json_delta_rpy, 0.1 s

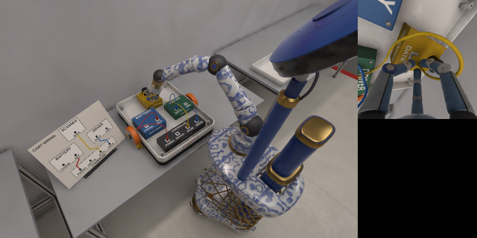R 682 185 917, 45 0 -89, 89 0 45, 12, tips 0 -13 147, 13 7 147, -13 7 147. Base. Camera -183 661 1824, 50 -41 -76, -63 -78 1

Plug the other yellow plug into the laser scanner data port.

{"arm": {"position": {"x": 0.6, "y": 0.2, "z": -0.4}, "grip": 0.04}}
